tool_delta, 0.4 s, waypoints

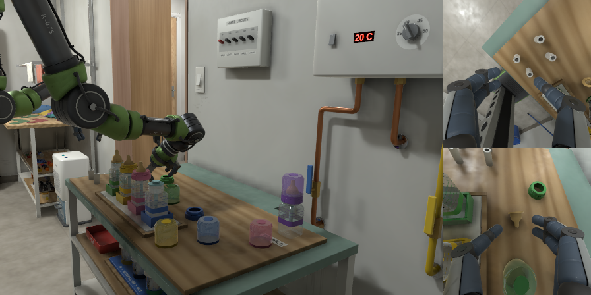R -203 313 1168, -23 71 67, 82 -22 52, 49, tips 0 -33 145, 12 32 147, -12 32 147. L -503 216 1343, 0 100 0, 98 0 -19, 55, tips 0 37 145, 12 -36 146, -12 -36 147. Base. Camera 400, 0 18 98, 100 -2 0

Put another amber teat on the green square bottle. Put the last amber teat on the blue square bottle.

R492498564499501501501t500500500i500500500m500500500 L500500500500500500501t500500500i500500500 B500500500
